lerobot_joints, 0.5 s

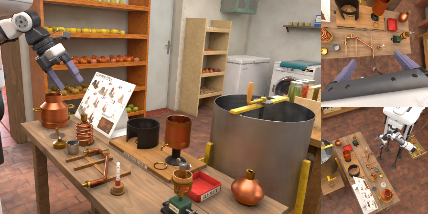R joints -74 90 46 141 61 85 -57, 527 -63 365, 24 -47 -85, -35 -86 37, 110. Torso joints 594. Base. Camera -240 -615 567, 92 28 -28, 31 -95 6
{"j1.pos": -73.5, "j2.pos": 89.7, "j3.pos": 46.4, "j4.pos": 140.5, "j5.pos": 60.8, "j6.pos": 85.0, "j7.pos": -56.5, "grip.pos": 100, "t1.pos": 594.0, "forward.pos": 0.0, "left.pos": 0.0, "turn_left.pos": 0.0}

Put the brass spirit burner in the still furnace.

{"j1.pos": -79.2, "j2.pos": 86.2, "j3.pos": 63.3, "j4.pos": 138.4, "j5.pos": 77.2, "j6.pos": 86.4, "j7.pos": -54.1, "grip.pos": 45, "t1.pos": 594.1, "forward.pos": 0.1, "left.pos": 0.2, "turn_left.pos": 0.0}
